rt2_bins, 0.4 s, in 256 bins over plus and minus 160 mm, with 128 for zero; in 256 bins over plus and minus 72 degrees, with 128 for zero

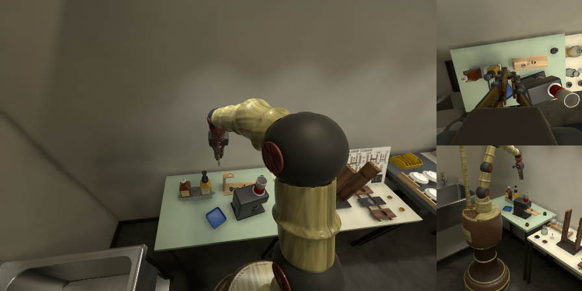R 636 127 1144, 20 -4 -98, -8 -100 3, 8. Base. Camera 61 185 1745, 73 -7 -68, -9 -100 0

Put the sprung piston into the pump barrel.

0 121 205 125 128 128 140 255 128 128 128
